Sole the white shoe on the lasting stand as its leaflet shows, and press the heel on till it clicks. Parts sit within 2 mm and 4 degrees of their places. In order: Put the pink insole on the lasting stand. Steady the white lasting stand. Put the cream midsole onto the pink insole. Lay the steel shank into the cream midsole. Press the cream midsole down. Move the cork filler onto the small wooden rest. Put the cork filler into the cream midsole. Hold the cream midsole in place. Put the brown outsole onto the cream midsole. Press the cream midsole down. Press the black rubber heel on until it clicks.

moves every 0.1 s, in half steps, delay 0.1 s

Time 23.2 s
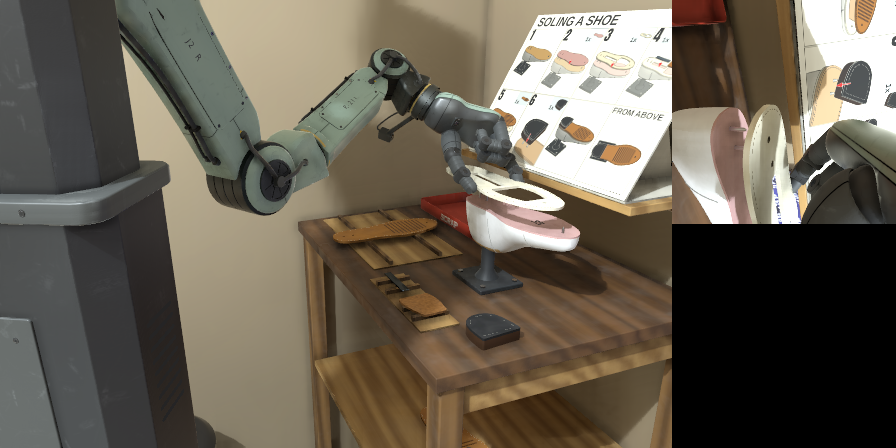C519 R566562476525566429594501534049t519510649i519603650m508554576r486551568e470547441

R521508495
hold
hold
hold
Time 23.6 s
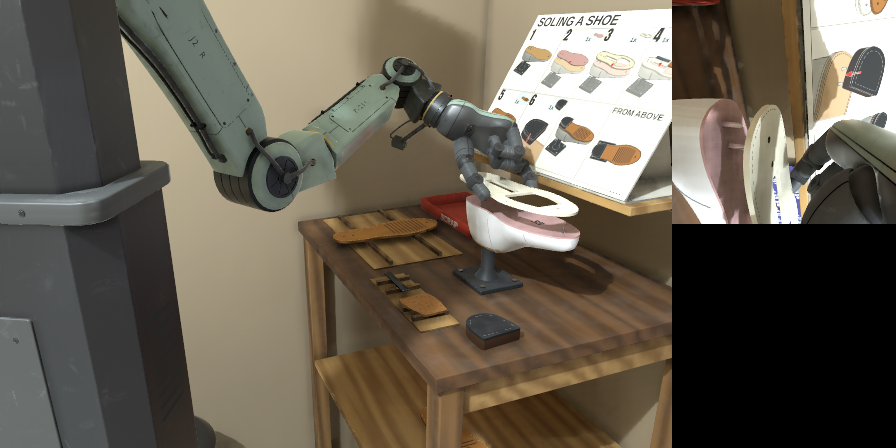C519 R570564475524565428595501532049t519510649i519603650m508554576r486551568e473546442

R502502502
R507504503
R511508506502498500500
R514514507504498499500
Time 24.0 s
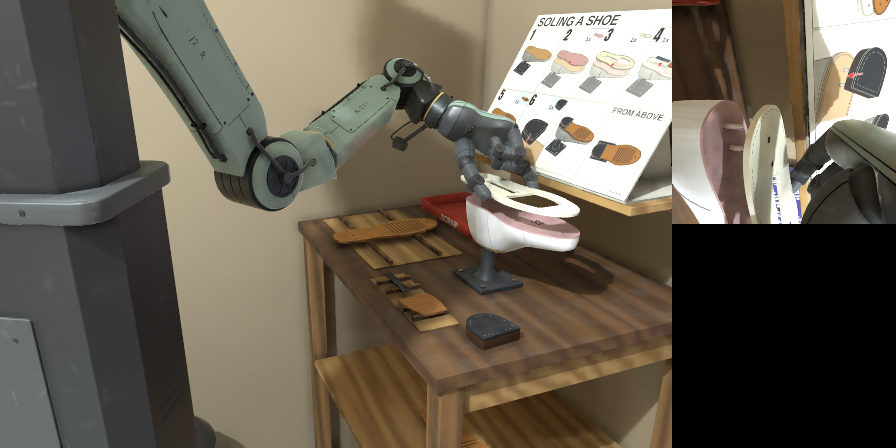C519 R571564475525565428594500533049t519510649i519603650m508554576r486551568e473545442

R511520504
R504526501
R502528502500498500500
R500526502498498498500
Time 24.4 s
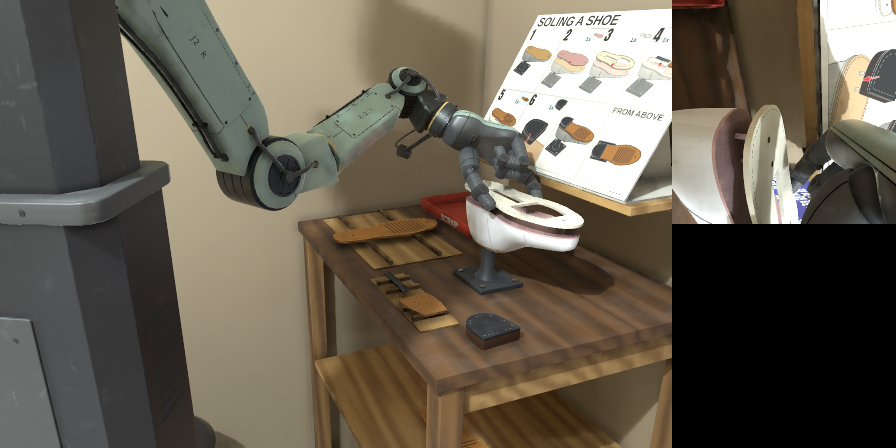C519 R573569476525566429594500533049t519510649i519603650m508554576r486551568e474545442

R498518500496500499500
R498512500496500499500
hold
hold
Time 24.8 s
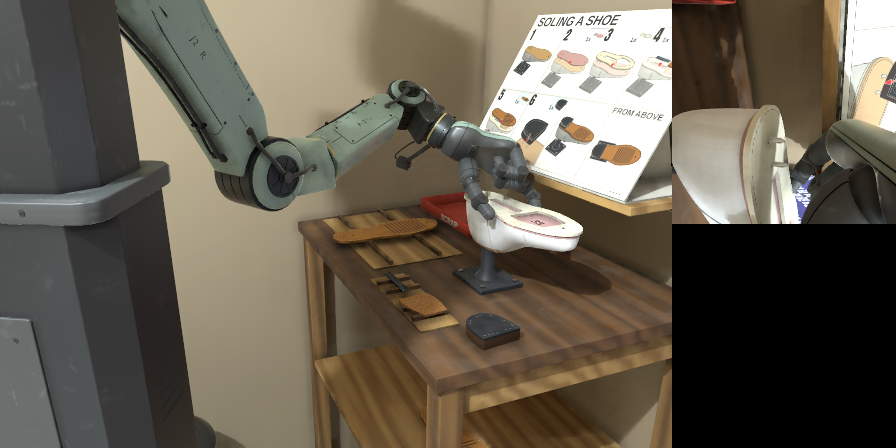C519 R573573476526563427594500534049t519510649i519603650m508554576r486551568e473545442

hold
Rt501511500i501489500
Rt500499500i500499500
R500500500i500501500
hold
Rt499500500i500501500
Rt500499500
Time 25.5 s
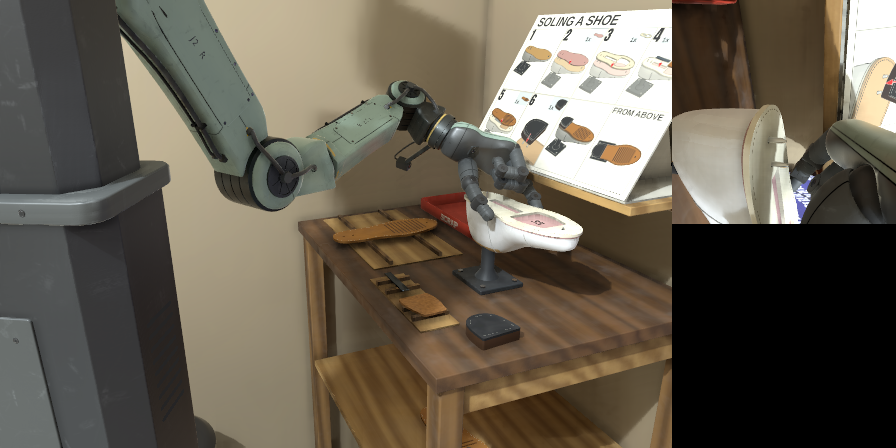C519 R573573476526564427594500534052t519508649i519605650m508554576r486551568e473546442

Rt500495500i500504500m500500501r500500501
Rt501494500i500505500m500499506r500498505
Rt501496500i500503500m500498509r500499506
Rm500498509r500499507
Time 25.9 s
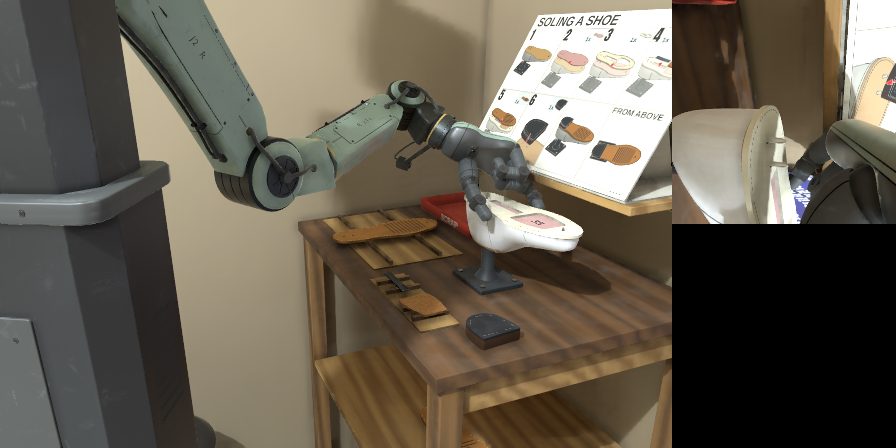C519 R573573476526564427594500534059t519503649i519609650m508553580r486550571e473546442

R498494498t500501500i500499500m500500507r500499506
R498480498r500499505
R489468496m500501502r500499503
R474458491m500500501
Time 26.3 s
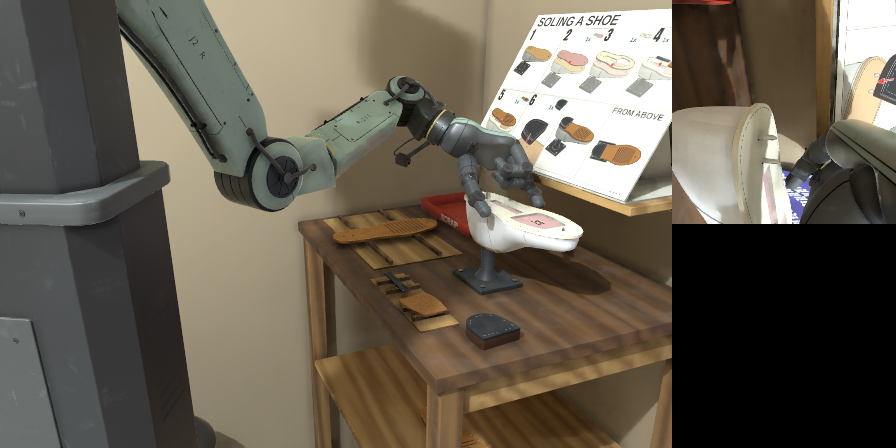C519 R572570476526564427594500534058t519504649i519609650m508552588r486549579e473546442

R462462488m500500501
R465474489
R476488491
R491494496
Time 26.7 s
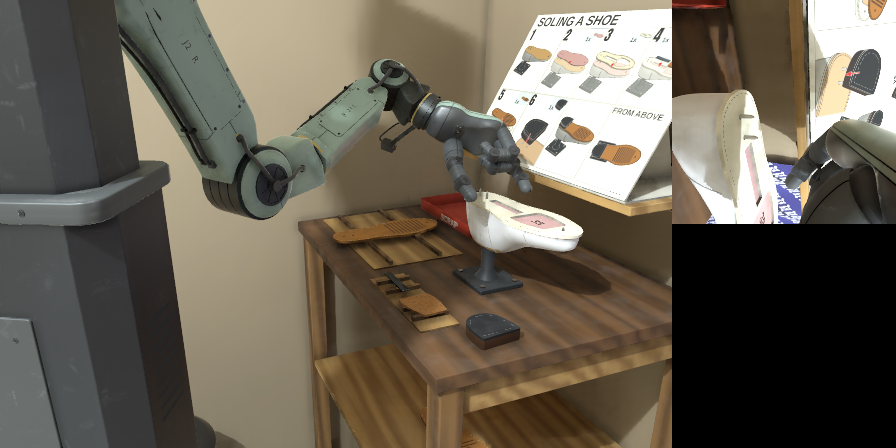C519 R565563473527564428594500534058t519504649i519609650m508553589r486548579e469548439

hold
R500500500
hold
Rt500499500i500501500
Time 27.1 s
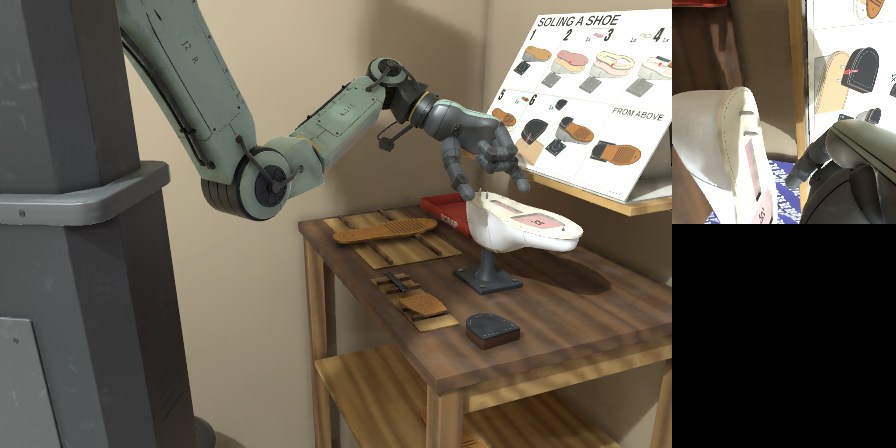C519 R565563473526564427594500534058t519504649i519609650m508553589r486548579e469548439

Rt500496501i500505501
Rt500490500i500510500
Rt500487499i500513499
Rt501488498i501510498
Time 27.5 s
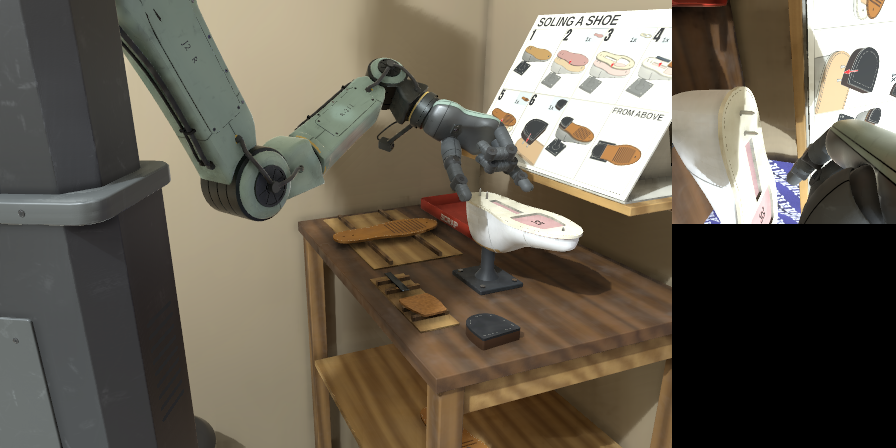C519 R564563473526564427594500534069t519496649i519617650m508553589r486548579e469548439

hold
hold
Rt500499500
hold
hold
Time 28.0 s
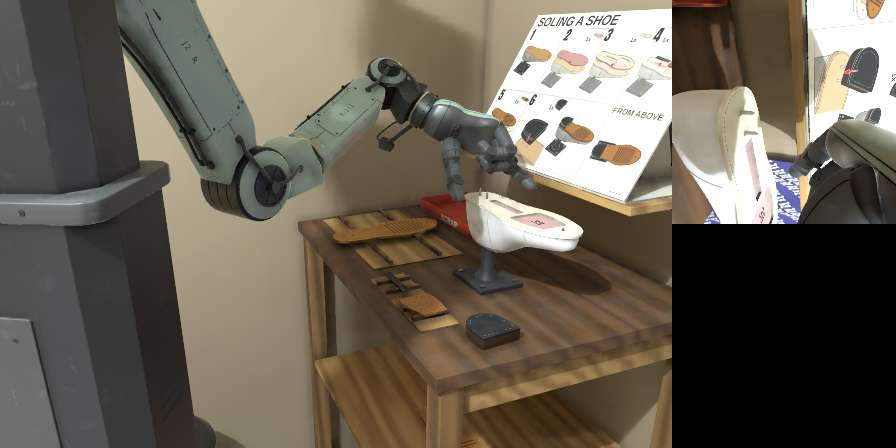C519 R564563473526564427594500534083t520487647i520625648m508553589r486548579e469548439

R492498502504500501500t500506502i500494502
R480498504509500502500t500509501i500490501
R465496508513500503500t500511501i500488501
R451496511519500504500t499510500i499490500
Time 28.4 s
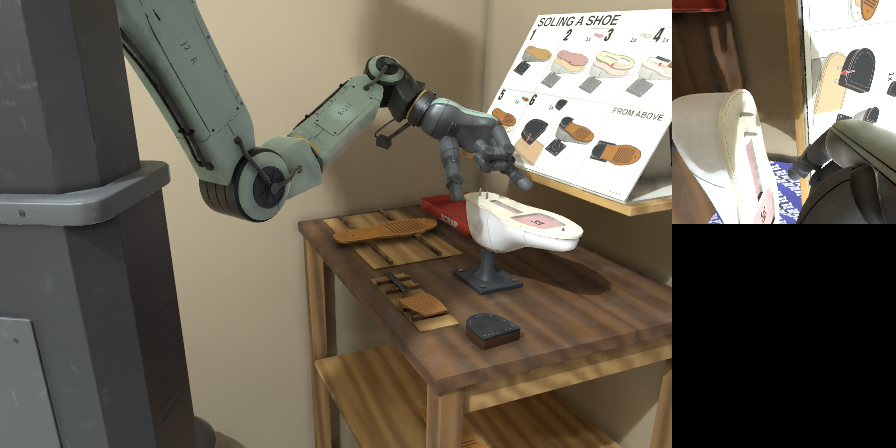C519 R563563474526566429594500534074t520492649i520619650m508553589r486548579e468548438

R440498515526498507500t499510500i499491500
R432504515530498508500t500510500i500490500
R432508515532500507500t500509498i500489493
R436516514533500509500t500510493i501489488
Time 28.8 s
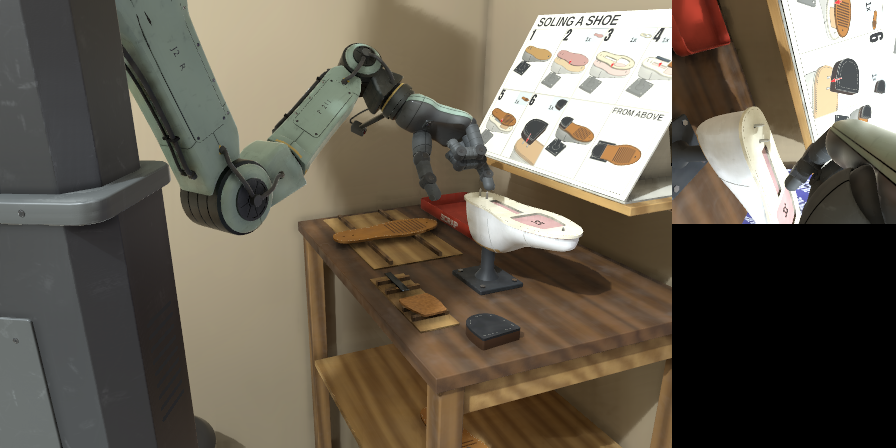C519 R550563477524579444594497535054t519505649i519605650m508553589r486548579e462552433

R441524513533500509500t501510486i502491484
R447532510533500509500t502510482i502492487
R455546508535500509500t502508487i502492493
R462558504535500509500t501508494i501491498
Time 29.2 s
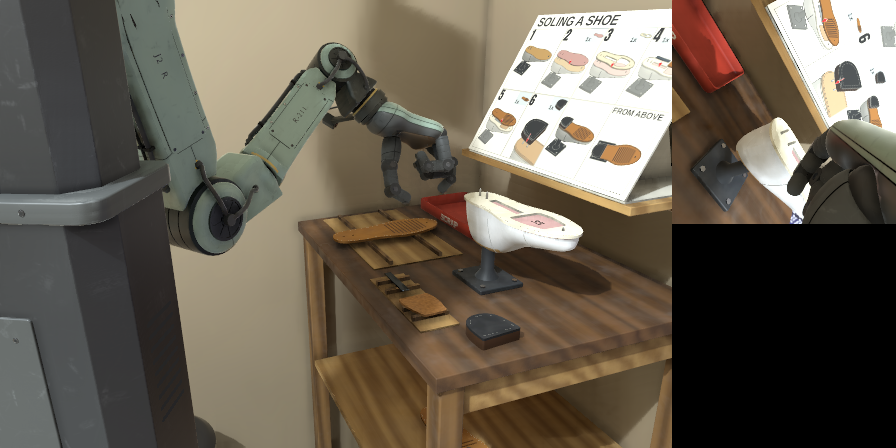C519 R536569481519592465594494534032t521520635i521590633m508553589r486548579e454555424

R470570503533498509500t501509499i501495500
R476580501533498509500t500508500i500495500
R480584500530500508500t500506500i500496500
R484578500526500505500t500501500
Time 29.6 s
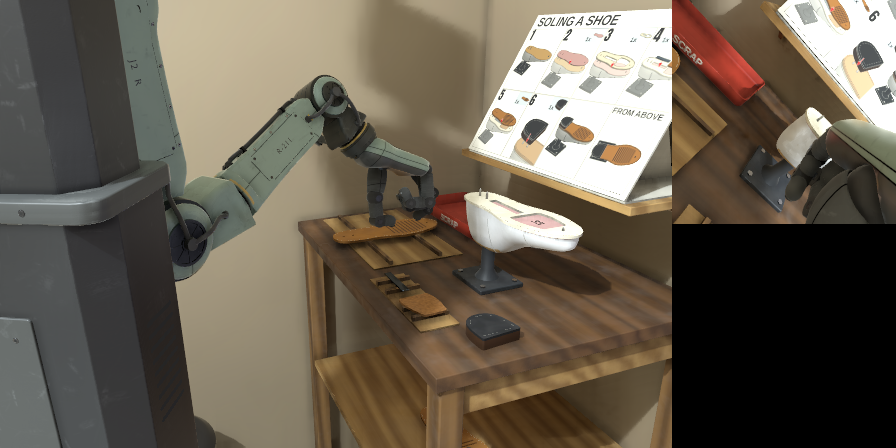C519 R529584483513599489594492534018t522530629i523582631m508553589r486548579e445558411

R488560501517498502500t500500499i500498500
R494542499511500502500t500501500
R498522500t500500499i500497499
Rt501504498i501494497m500500497r500500498
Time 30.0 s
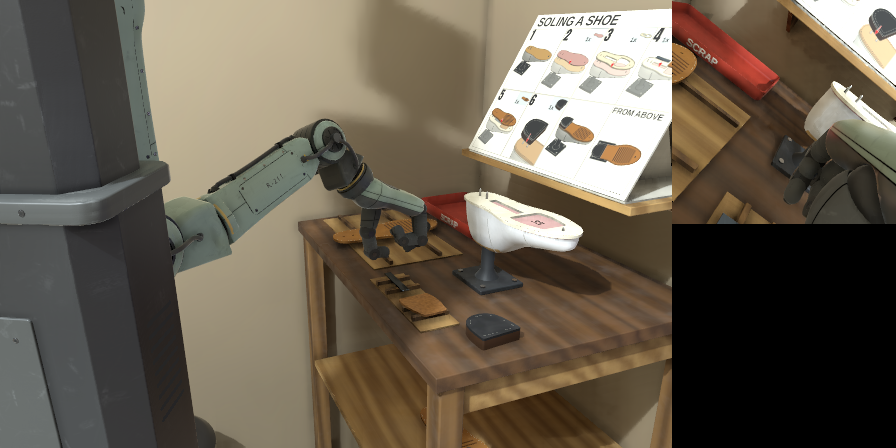C519 R526597484509600503594490532014t522533629i523579631m508553589r486548579e439558403

Rt500501500i500500499m500500501r500500501
Rt500501501i500502501m500500501r500500501
R500502500
R502510500
